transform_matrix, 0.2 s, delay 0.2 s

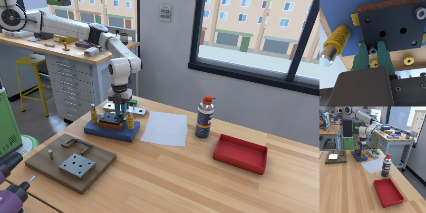R 795 74 89, 0 0 -100, -98 -18 0, 18. Base. Camera 1285 -685 667, -31 80 -51, 92 39 4
matrix: 0.185 -0.983 -0.002 0.795 -0.983 -0.185 -0.002 0.074 0.002 0.003 -1.000 0.089; gripper: 0.018
base: 0.000 0.000 0.000

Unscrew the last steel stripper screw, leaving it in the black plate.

matrix: -0.709 -0.706 -0.003 0.796 -0.706 0.709 -0.008 0.073 0.008 -0.003 -1.000 0.089
